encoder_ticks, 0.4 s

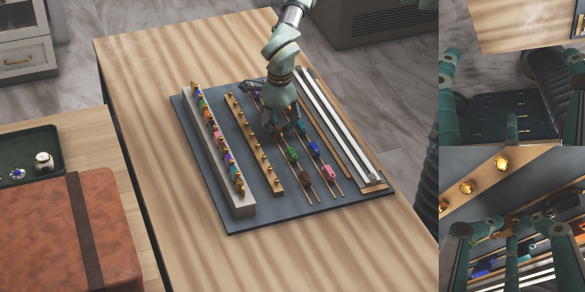R joints 86 61 -98 94 -121 95 -4, 491 -401 927, 0 0 -100, -99 -14 0, 26, tips 0 -22 147, 18 10 146, -18 10 146. L joints 112 30 -92 87 -114 124 -74, 520 152 1175, 0 0 -100, 0 -100 0, 142, tips 0 82 147, 71 -41 147, -71 -41 147. Torso joints 410. Base. Camera 1487 592 2136, -46 -57 -67, -77 64 -2
3032,2745,938,3117,667,3131,2007,26,0,-22,147,18,10,146,-18,10,146,3323,2387,999,3042,748,3453,1204,142,0,82,147,71,-41,147,-71,-41,147,410,0,0,2048

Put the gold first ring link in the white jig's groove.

3029,2746,938,3117,666,3128,2008,19,0,-17,147,15,9,146,-15,9,146,3323,2387,999,3042,748,3453,1204,142,0,82,147,71,-41,147,-71,-41,147,410,0,0,2048
